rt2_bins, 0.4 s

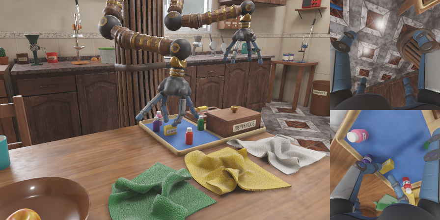R 573 -455 67, -4 -16 -99, 98 -22 0, 32, tips 0 -26 179, 144 0 160, 0 26 179, -146 0 157. L 539 222 259, 0 0 -100, 0 -100 0, 195, tips 0 110 179, 110 0 179, 0 -110 179, -110 0 179. Base. Camera 1151 -1104 389, -65 70 -30, 73 68 0

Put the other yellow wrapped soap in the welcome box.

0 128 128 115 128 126 130 213 128 128 128 128 128 128 128 128 128 128 128 128 128 128 128 128 128 128 0 128 128 128 128 128 128 128 128 128 128 128 128 128 128 128
